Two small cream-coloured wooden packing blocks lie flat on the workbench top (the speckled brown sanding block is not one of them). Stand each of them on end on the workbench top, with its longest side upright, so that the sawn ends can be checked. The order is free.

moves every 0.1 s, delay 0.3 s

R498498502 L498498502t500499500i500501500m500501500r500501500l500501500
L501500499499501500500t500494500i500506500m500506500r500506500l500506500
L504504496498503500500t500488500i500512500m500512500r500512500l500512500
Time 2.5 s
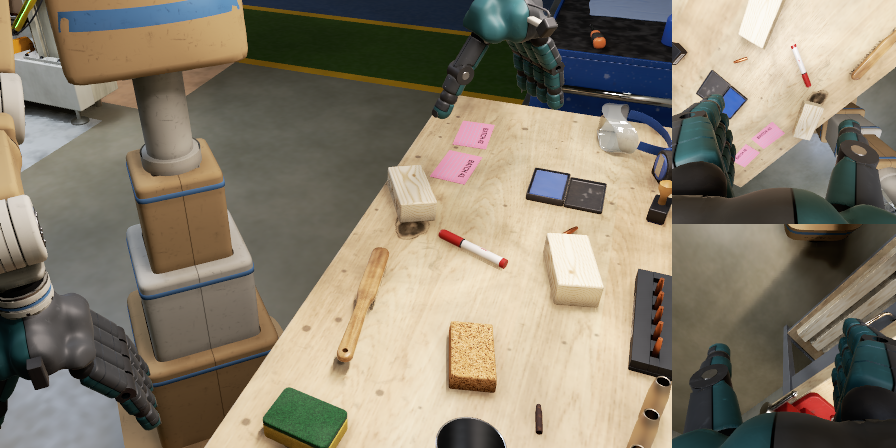C535 R418661378499600500592501539157t500404681i543593684m514593684r486593684l457593684e381593452 L567612500500600500408500462156t500597680i543407683m514407683r486407683l457407683e553574579

L510511489496505499500t500488500i500512500m500512500r500512500l500512500
L516519482494508498500t500490500i500511500m500511500r500511500l500511500
L521524477493511498500t500490499i500511500m500511500r500511500l500511500
L523525474492512498500t500490500i500510500m500510500r500510500l500510500
L524525473491511497500t500491500i500504500m500504500r500504500l500504500
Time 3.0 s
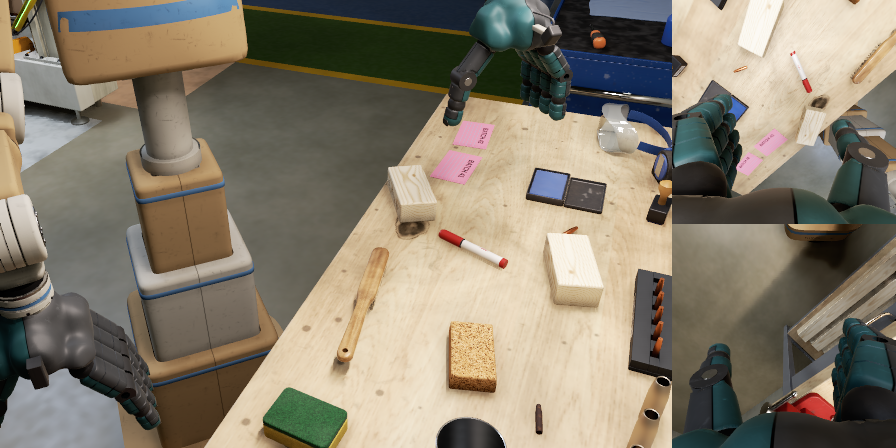C535 R418661378499600500592501539157t500404681i543593684m514593684r486593684l457593684e381593452 L571616497500600496405499467141t500586681i543419684m514419684r486419684l457419684e552576577

L524525474491511496500t500497500i500504500m500504500r500504500l500504500
L524524474491512495500t500497500
L524523474491512495500t500501500i500499500m500499500r500499500l500499500
L524524474492511495500t500492501i500503500m500503500r500503500l500503500
L524525474491511494500t500499500i500501500m500501500r500501500l500501500
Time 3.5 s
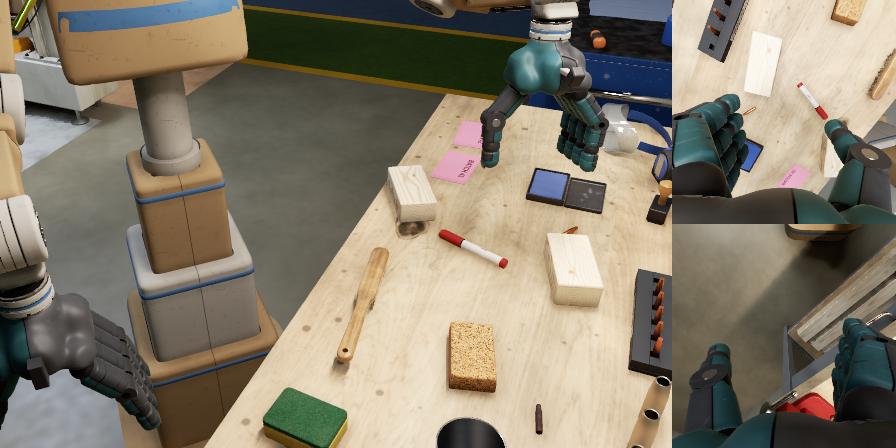C535 R418661378499600500592501539157t500404681i543593684m514593684r486593684l457593684e381594452 L584630482501598482401499489120t500575681i543429684m514429684r486429684l457429684e548585569

L521525477492510494500t500495500i500502500m500502500r500502500l500502500
L516526482494507495500t500484501i500507501m500507501r500507501l500507501
L510522488495504496500t500500499i500501500m500501500r500501500l500501500
L504515495497502497500t500491500i500504500m500504500r500504500l500504500
L500507500t500507498i500497499m500497499r500497499l500497499
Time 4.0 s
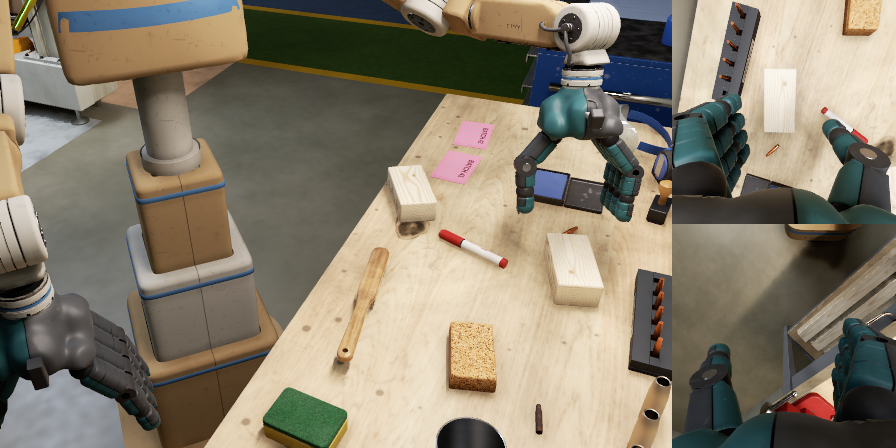C535 R418661378499600500592501539157t500404681i543593684m514593684r486593684l457593684e381594452 L598646468502595468401506511111t500569681i543432684m514432684r486432684l457432684e544590555

Lt500506499
hold
Li500498500m500498500r500498500l500498500
hold
hold
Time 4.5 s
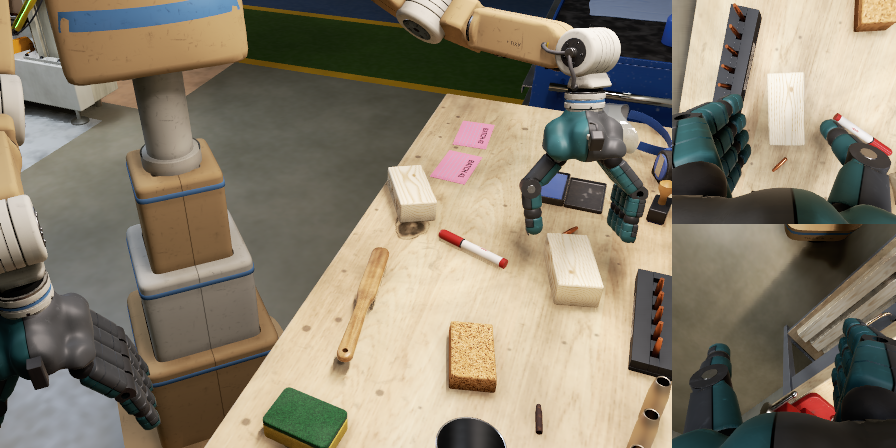C535 R418661378499600501592501539157t500404681i543593684m514593684r486593684l457593684e380594452 L600651466503594465401508513111t500569681i543432683m514432683r486432683l457432683e543592554

hold
L497495501
L497495502
hold
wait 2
L499502497t500495500i500506500m500506500r500506500l500506500
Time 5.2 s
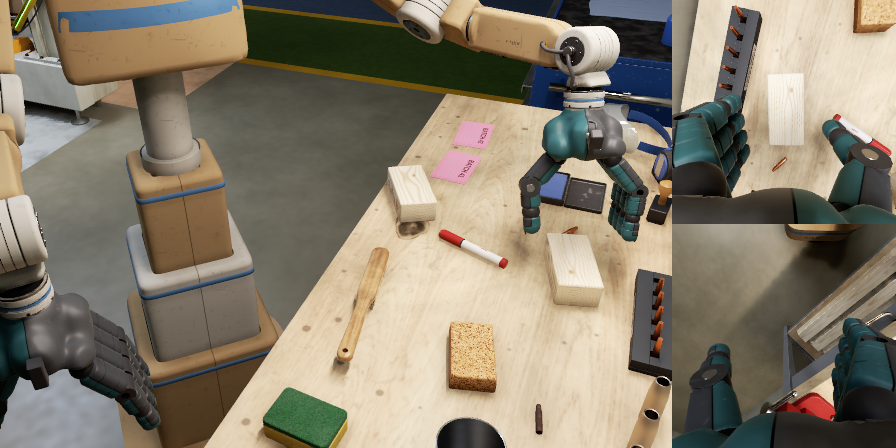C535 R418661378499600501592501539157t500404681i543593684m514593684r486593684l457593684e381594452 L600651466504594465401509512115t500572681i543431684m514431684r486431684l457431684e543592554

L499509493t500489500i500511500m500511500r500511500l500511500
L499519494t500489500i500512500m500512500r500512500l500512500
L498526498t500489500i500512500m500512500r500512500l500512500
L498525501t500489500i500512500m500512500r500512500l500512500
L498520502t500489500i500512500m500512500r500512500l500512500
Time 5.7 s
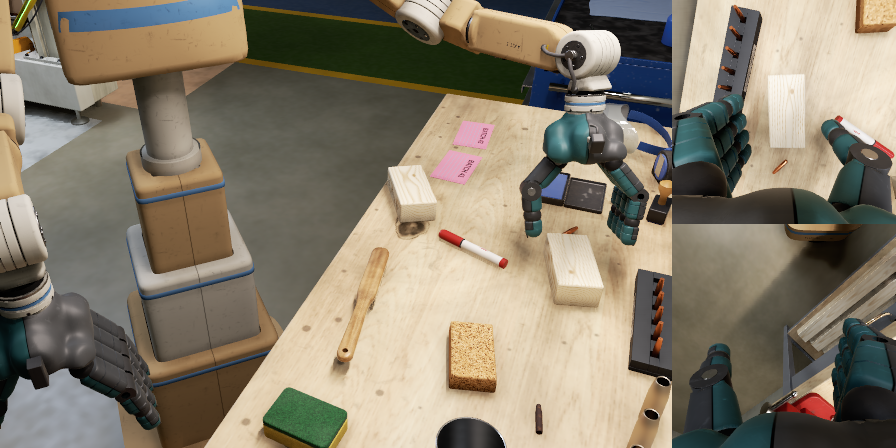C535 R418661378499600500592501539157t500404681i543593684m514593684r486593684l457593684e381594452 L600653464504594465401509512107t500569681i543435684m514435684r486435684l457435684e542592552

L498513502t500488500i500512500m500512500r500512500l500512500
L497507501t500488500i500505500m500505500r500505500l500505500
Lt500490500i500505500m500505500r500505500l500505500
Lt500500499i500501500m500501500r500501500l500501500
L499498502t500491498i500506499m500505499r500505499l500505499
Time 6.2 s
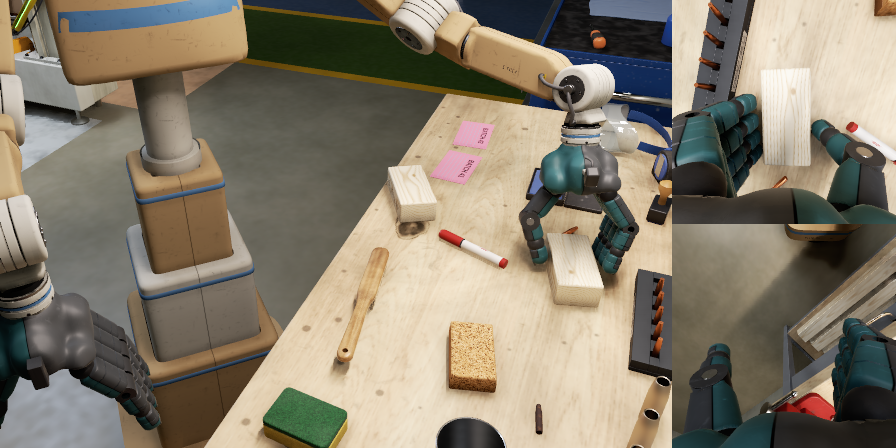C535 R418661378499600501592501539157t500404681i543593684m514593684r486593684l457593684e381594452 L600666463503594465401508513071t500552681i543455684m514455684r486455684l457455684e539594547

Lt500479495i500511498m500510498r500510498l500510498
Lt500469493i500514498m500514498r500514498l500514498
Li500513498m500513498
Lt500469493i500515498m500515498r500515498l500515498
hold
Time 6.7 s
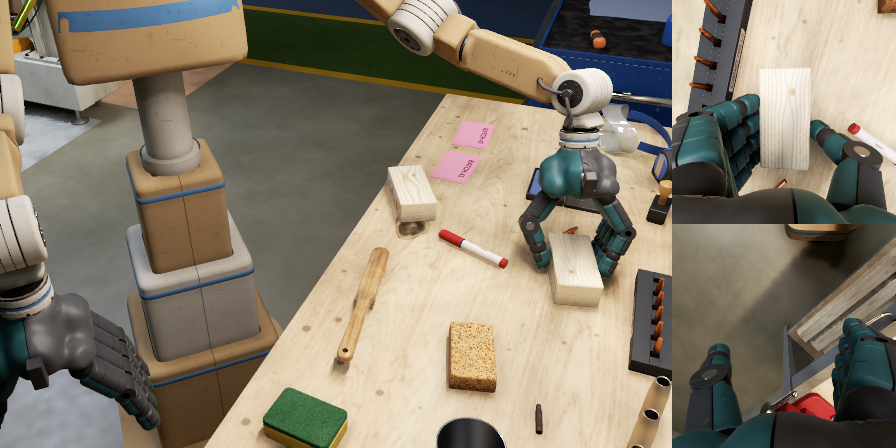C535 R418661378499600501592501539157t500404681i543593684m514593684r486593684l457593684e381594452 L600667463504594465401509512064t500548680i543458683m514458683r486458683l457458683e539595547

L498497501500501500500
hold
Lt500471493i500514497m500513497r500513497l500513497
L497496502
L497490502500499501500
L496482502500497502500
L492476502501493506500
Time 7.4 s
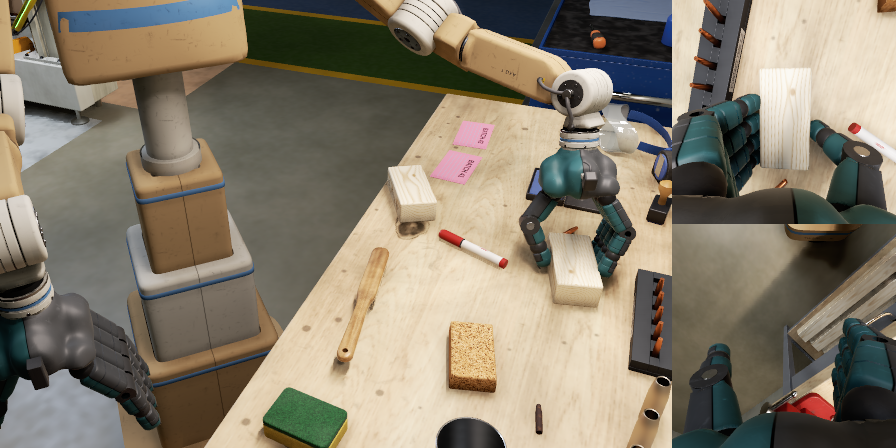C535 R418661378499600501592501539157t500404681i543593684m514593684r486593684l457593684e381594452 L600667463504594465401509513064t500548680i543458683m514458683r486458683l457458683e539595547

L488475504502490510500
L487477504502488512500
L486482504502487513500
L485485503502487514500
L486486502502487513500
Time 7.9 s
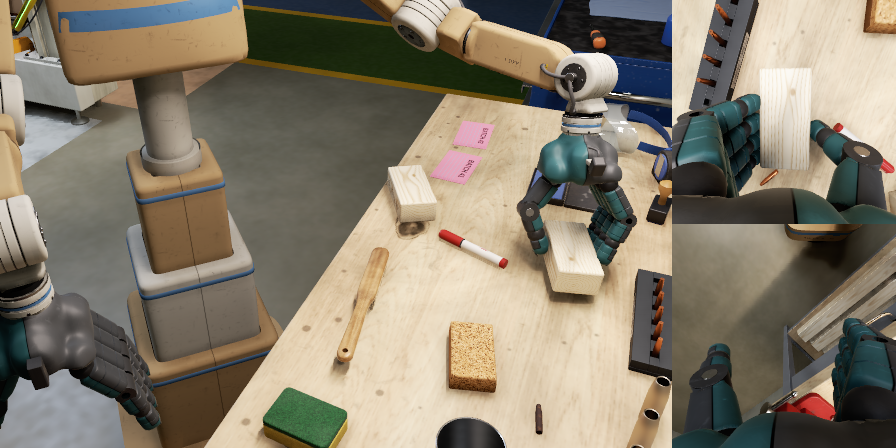C535 R418661378499600501592501539157t500404681i543593684m514593684r486593684l457593684e381594452 L598659464499594467400500504064t500548680i543458683m514458683r486458683l457458683e541593549

L486486502502487513500
L486487503502487513500
L486488503502487513500
L486489502502487513500
L486489501502487513500
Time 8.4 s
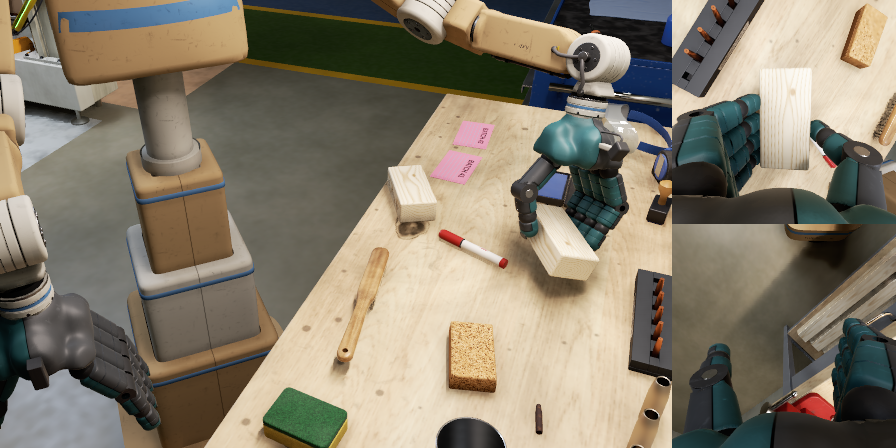C535 R418661378499600501592501539157t500404681i543593684m514593684r486593684l457593684e381594452 L591653465484593468405476479064t500548680i543458683m514458683r486458683l457458683e543589548

L486489500502487513500
L486489500501486513500
L486489500502487513500
L487490501502487513500
L488489499502487513500
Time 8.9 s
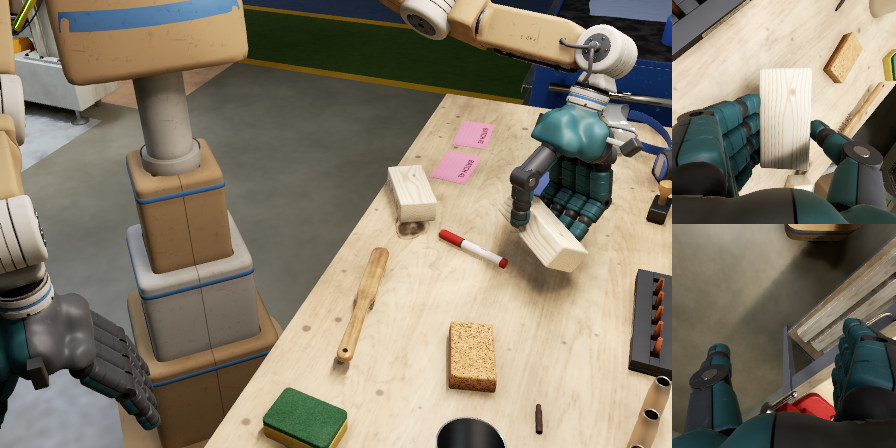C535 R418661378499600501592501539157t500404681i543593684m514593684r486593684l457593684e381594452 L583648465468588465424454454064t500548680i543458683m514458683r486458683l457458683e544587548

L488491500502487513500
L488490499501487512500
L489492499502487512500
L489492499502487513500
L489492497502487513500
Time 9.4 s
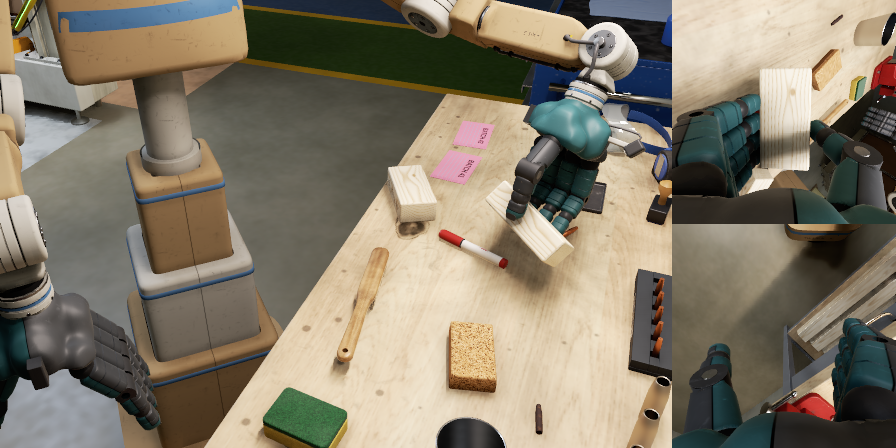C535 R418661378499600501592501539157t500404681i543593684m514593684r486593684l457593684e381594452 L578644464457581460448442438064t500548680i543458683m514458683r486458683l457458683e545587549

L490492498502487513500
L491492497501487513500
L491494498501486513500
L492494498502486513500
L492495498502487512500
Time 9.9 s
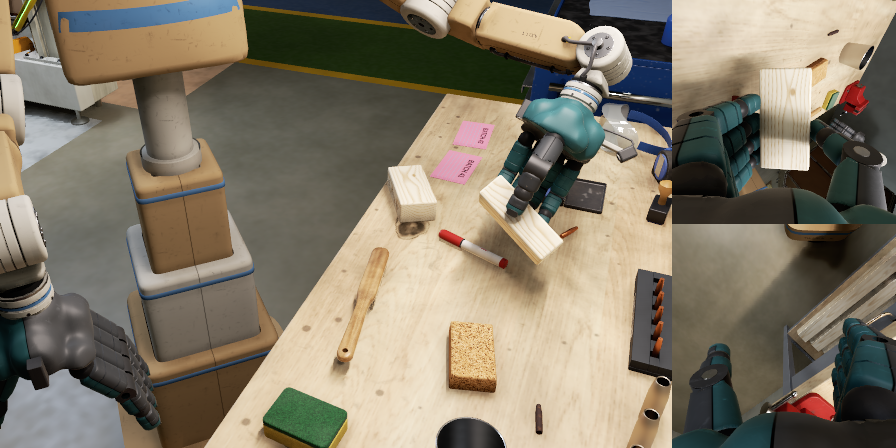C535 R418661378499600501592501539157t500404681i543593684m514593684r486593684l457593684e381594452 L573641462450572451480436426064t500548680i543458683m514458683r486458683l457458683e544588552

L493495497501487512500
L493496497502487513500
L494497497502487513500
L495497496502487513500
L495498497501487513500
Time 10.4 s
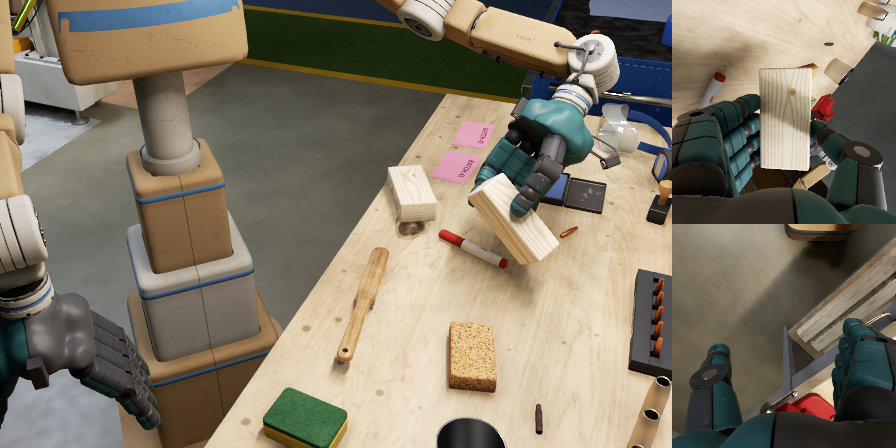C535 R418661378499600501592501539157t500404681i543593684m514593684r486593684l457593684e381594452 L570639459447561440515438423064t500548680i543458683m514458683r486458683l457458683e543592558

L496498497501486512500
L496500498502486512500
L497500497502487513500
L498501497502487513500
L498502497502487512500
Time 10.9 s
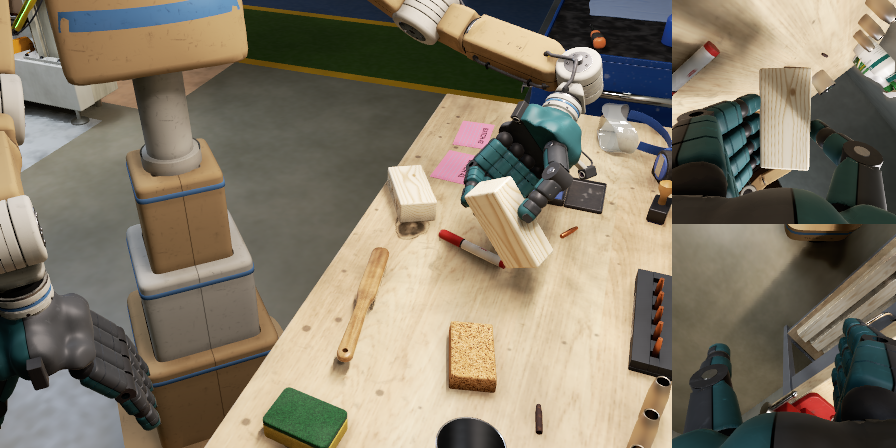C535 R418661378499600501592501539157t500404681i543593684m514593684r486593684l457593684e381594452 L568639456451549428551450430064t500548680i543458683m514458683r486458683l457458683e541597564

L498502498501487512500
L499503498501487513500
L499503499502486513500
L499503498502486513500
L500505499502487512500
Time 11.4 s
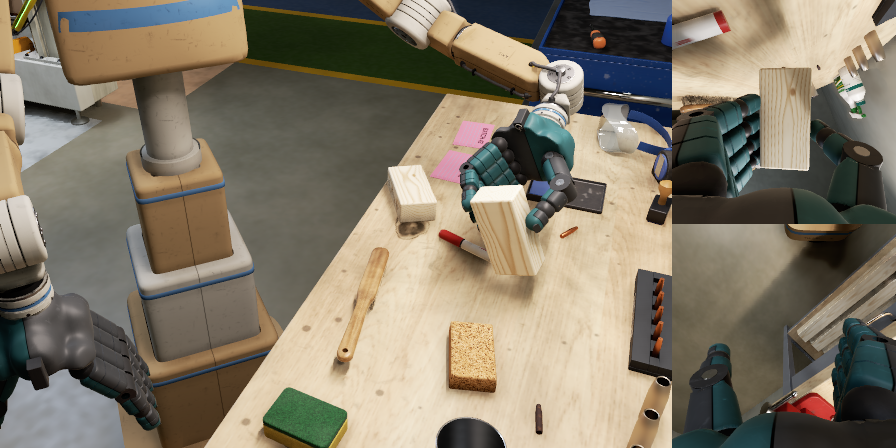C535 R418661378499600501592501539157t500404681i543593684m514593684r486593684l457593684e381593452 L568641454457542420574466443064t500548680i543458683m514458683r486458683l457458683e539600568

L501506499502487512500
L501507499502488511500
L500506499501490510500
L500506500501493507500
L499505501501496504500
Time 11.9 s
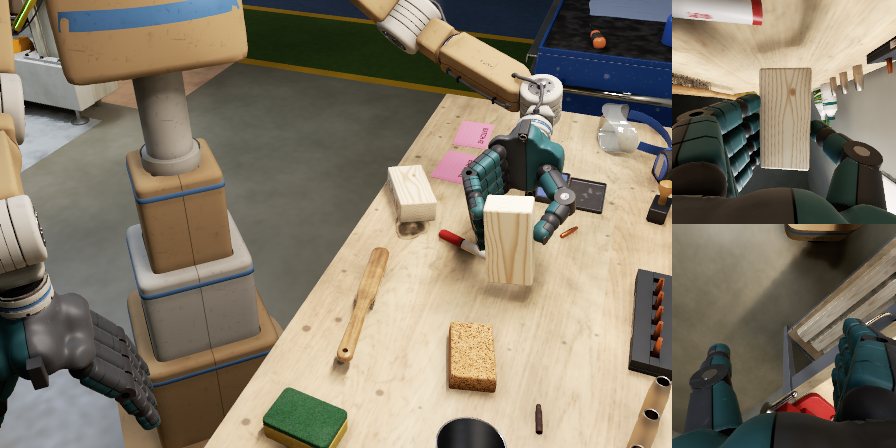C535 R418661378499600501592501539157t500404681i543593684m514593684r486593684l457593684e381593452 L569645453469536412592489463064t500548680i543458683m514458683r486458683l457458683e535604574

L498502501500498501500
L498499501
hold
hold
L499502501
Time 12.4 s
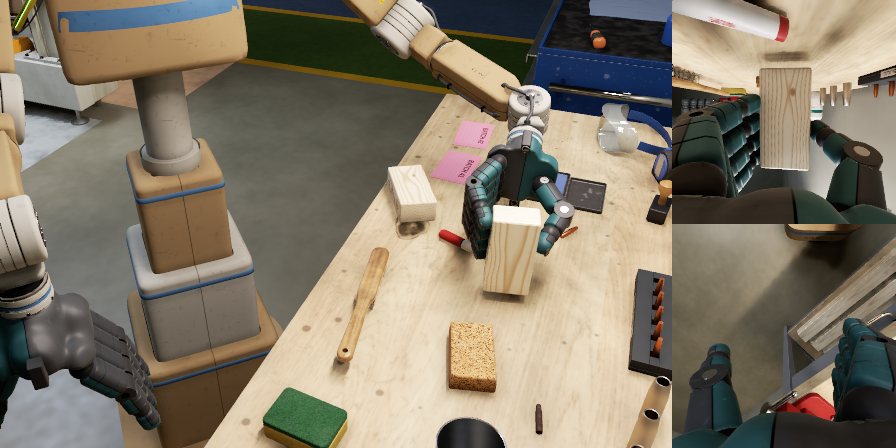C535 R418661378499600501592501539157t500404681i543593684m514593684r486593684l457593684e381593452 L570649452475534409596500474064t500548680i543458683m514458683r486458683l457458683e532607575

L499508501
L498510501
L498508501
L498506501
L499504502
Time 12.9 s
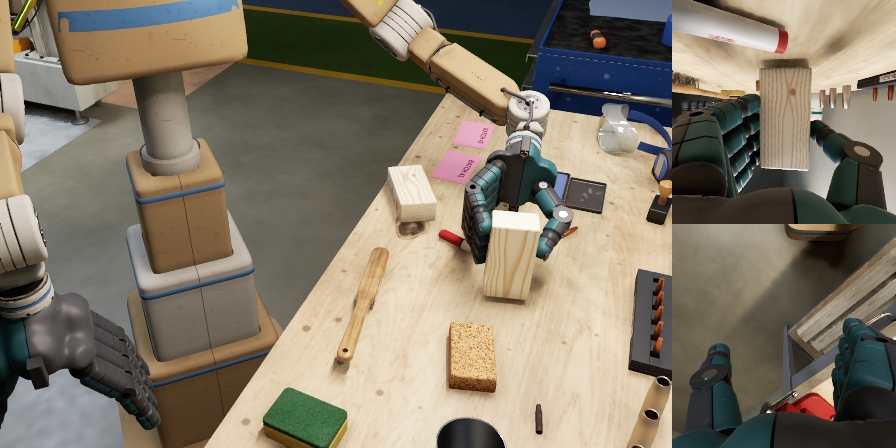C535 R418661378499600501592501539157t500404681i543593684m514593684r486593684l457593684e381593452 L570652452475534409596500474064t500548680i543458683m514458683r486458683l457458683e532608574

L499502502
hold
hold
L499499501t500478496i500510498m500510498r500510498l500510498
L498497501t500492500i500503500m500503500r500503500l500503500
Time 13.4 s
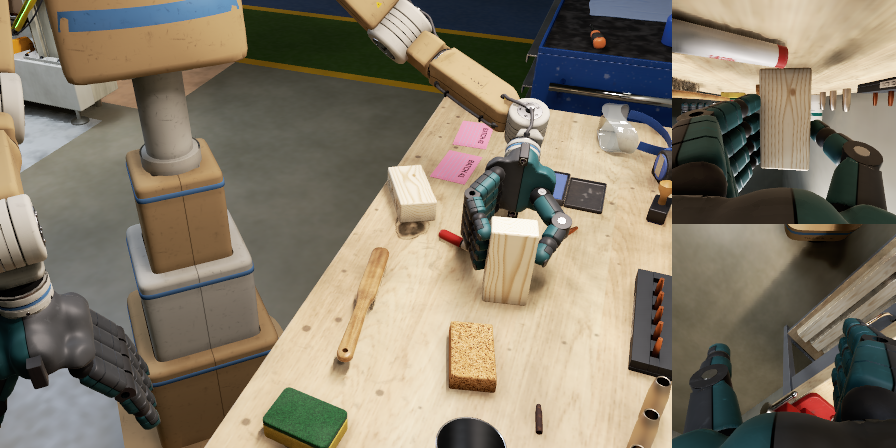C535 R418661378499600501592501539157t500404681i543593684m514593684r486593684l457593684e381593452 L570654452475533409596500474064t500548680i543458683m514458683r486458683l457458683e531608571

Lt500501500i500499500m500499500r500499500l500499500
Lt500501500i500499500m500499500r500499500l500499500
Lt500501500i500498500m500498500r500498500l500498500
Lt500502500i500498500m500498500r500498500l500498500
Lt500505500i500493500m500493500r500493500l500493500
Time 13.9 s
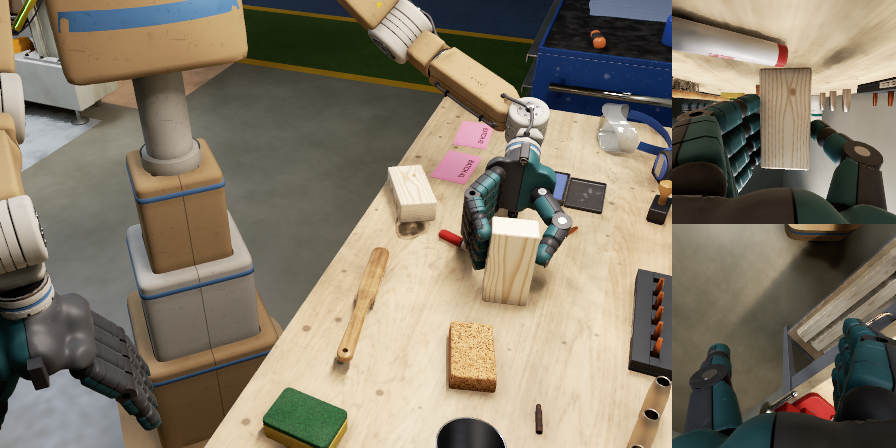C535 R418661378499600501592501539157t500404681i543593684m514593684r486593684l457593684e381593452 L570654452475534409596500474067t500550680i543457683m514457683r486457683l457457683e531608572

Lt500512500i500487500m500488500r500488500l500488500
Lt500512500i500489500
Lt500506500
hold
L499497502t500501500i500497500m500497500r500497500l500497500
L500494507t500507500i500492500m500492500r500492500l500492500
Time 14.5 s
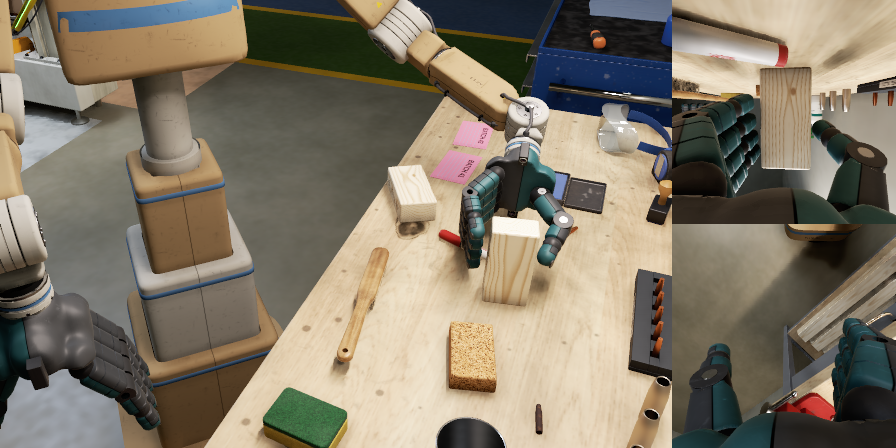C535 R418661378499600501592501539157t500404681i543593684m514593684r486593684l457593684e381593452 L570654452475534409596500474086t500558680i543446684m514446684r486446684l457446684e531608572

L500489515501500500500t500512500i500487500m500487500r500487500l500487500
L499484528504499499500
L497480538507497499500
L491482539511496499500
L486486535513496499500
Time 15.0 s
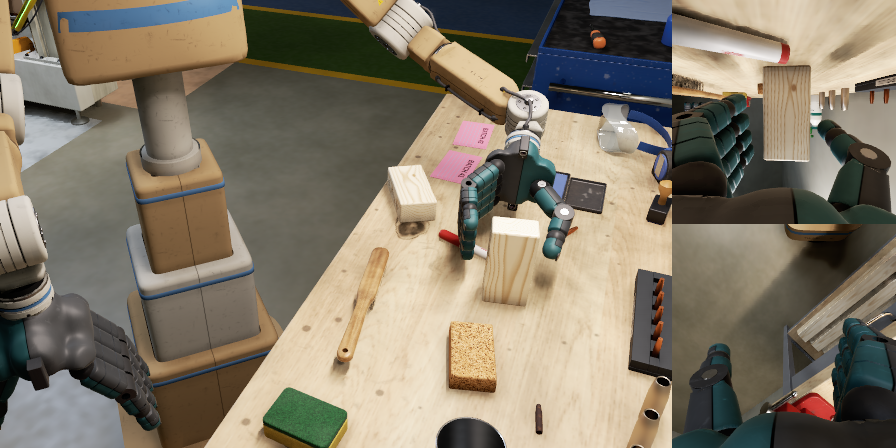C535 R418661378499600501592501539157t500404681i543593684m514593684r486593684l457593684e381593452 L570651458476537410597500474109t500568680i543433684m514433684r486433684l457433684e532606580

L483491529514495499500
L482494526514495499500
L481495526514495499500
L481496529515495499500
L480496532516495499500
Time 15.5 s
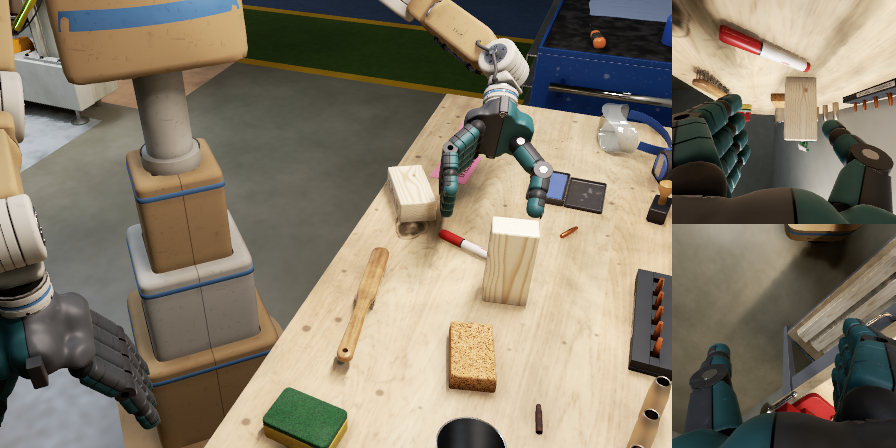C535 R418661378499600501592501539157t500404681i543593684m514593684r486593684l457593684e381593452 L564646475484556418599503483114t500572680i543431683m514431683r486431683l457431683e535597601

L480497534516495499500
L479497535516495499500
L479498536516495499500
L479498538516495499500
L478498540516495499500
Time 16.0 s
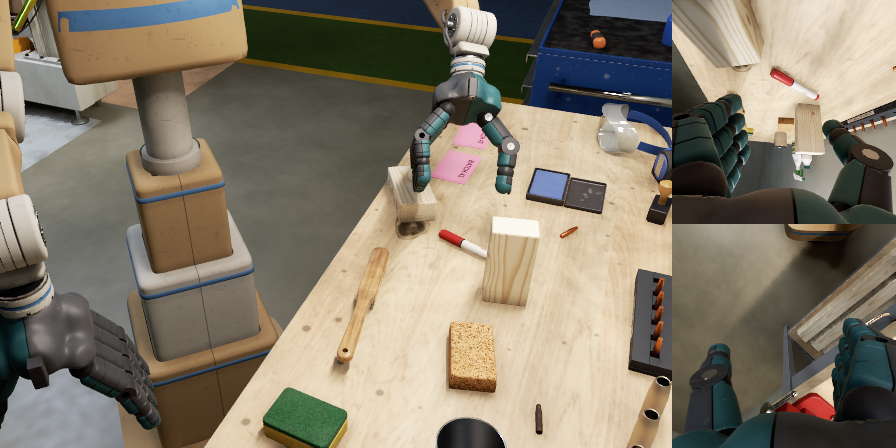C535 R418661378499600501592501539157t500404681i543593684m514593684r486593684l457593684e381593452 L553645493494578438600504496115t500572680i543431683m514431683r486431683l457431683e539579615

L477498541516495499500
L478500541516495499500
L480504538515495500500
L483507532512496500500
L489509520508497500500
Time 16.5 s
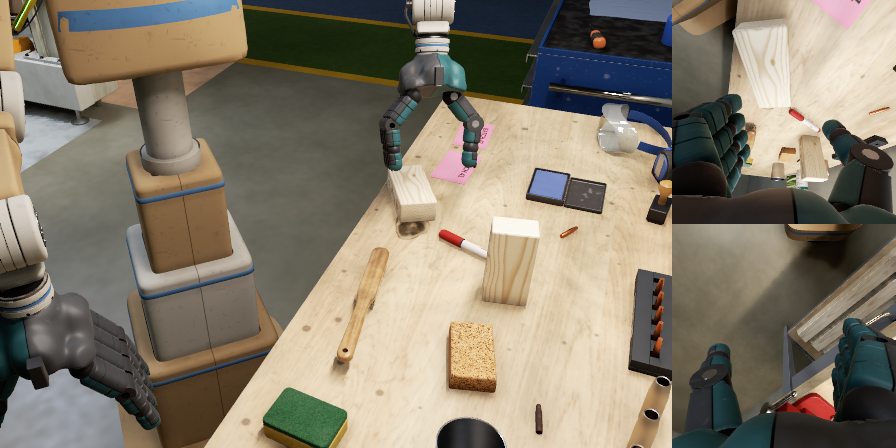C535 R418661378499600501592501539157t500404681i543593684m514593684r486593684l457593684e381593452 L543646512501592460600501505115t500572680i543431683m514431683r486431683l457431683e542564619

L494508510
L498504504
L499500502
hold
hold
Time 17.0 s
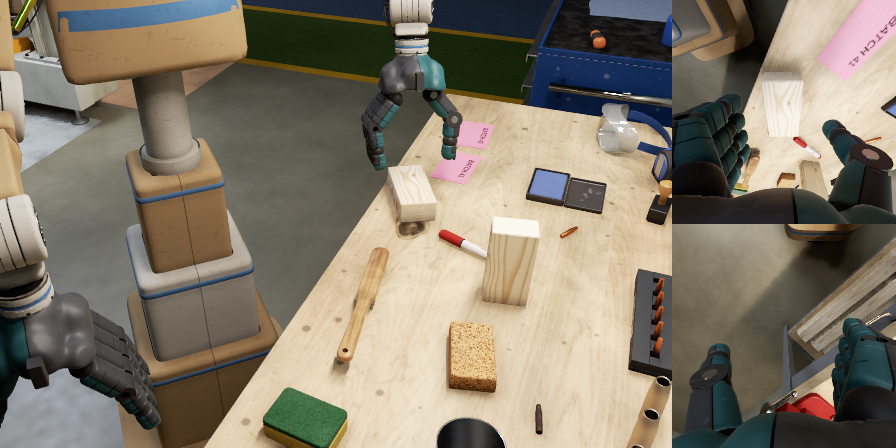C535 R418661378499600501592501539157t500404681i543593684m514593684r486593684l457593684e381593452 L537651523503596474599500511115t500572680i543431683m514431683r486431683l457431683e539567621

L497504501t500497500i500503500m500503500r500503500l500503500
L496511501t500491500i500508500m500508500r500508500l500508500
L496520502t500487500i500512500m500512500r500512500l500512500
L497527502501500500500t500487500i500512500m500512500r500512500l500512500
L497527501t500488500i500512500m500512500r500512500l500512500
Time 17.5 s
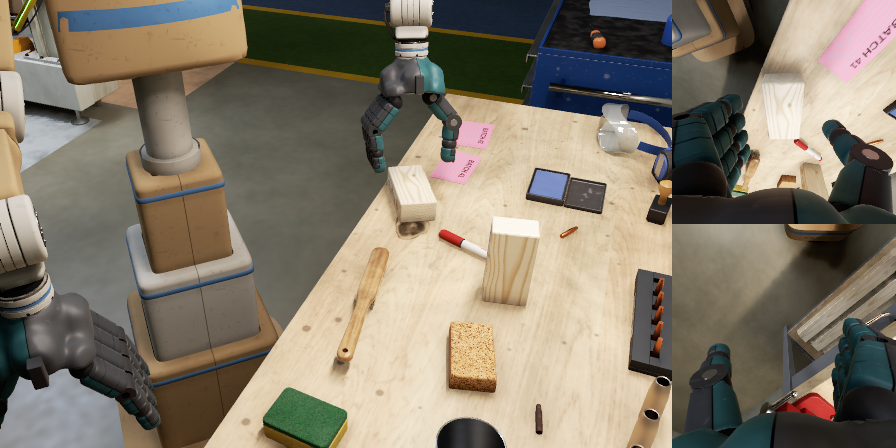C535 R418661378499600501592501539157t500404681i543593684m514593684r486593684l457593684e381593452 L537653523503597474599500511113t500571680i543432683m514432683r486432683l457432683e538571622

L498521500t500488500i500512500m500512500r500512500l500512500
L499513501t500488500i500512500m500512500r500512500l500512500
L499508502t500488500i500511500m500511500r500511500l500511500
Lt500496500i500501500m500501500r500501500l500501500
Lt500488498i500503499m500503499r500503499l500503499
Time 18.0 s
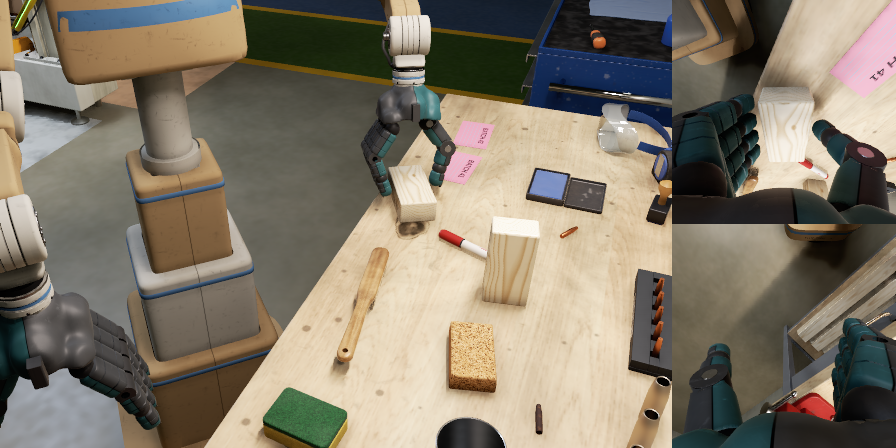C535 R418661378499600501592501539157t500404681i543593684m514593684r486593684l457593684e381593452 L536666523502597475599500511078t500555680i543450684m514450684r486450684l457450684e525593622

Lt500478496i500507499m500507499r500507499l500507499
Lt500471493i500512498m500512498r500511498l500511498
Li500512498r500512498l500511498
Lt500470493i500516498m500516498r500516498l500516498
hold
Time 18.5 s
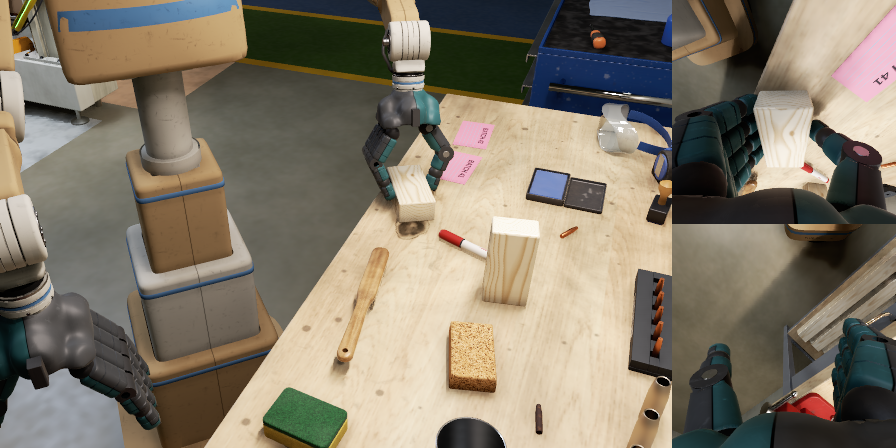C535 R418661378499600501592501539157t500404681i543593684m514593684r486593684l457593684e381593452 L536667523503597475599500511065t500546680i543456683m514456683r486456683l457456683e522596622

hold
L499491500t500471493
L500482500500499500500
L501470500501496504500t500472493i500515497m500514497r500514497l500514497
L501462500503493507500t500473494i500514497
L503464498504490510500
L504471498504489512500r500513498l500513498
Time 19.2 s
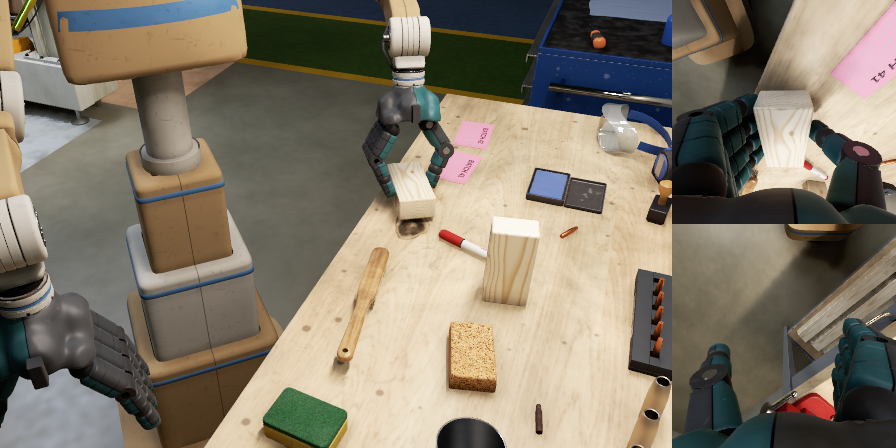C535 R418661378499600501592501539157t500404681i543593684m514593684r486593684l457593684e381593452 L536664523503597475599500512063t500546679i543457684m514457684r486457684l457457684e525592622

L504479498504488513500m500513498
L504484499505487513500t500473494
L504487499505487513500
L504490499505488513500
L504492499505488513500
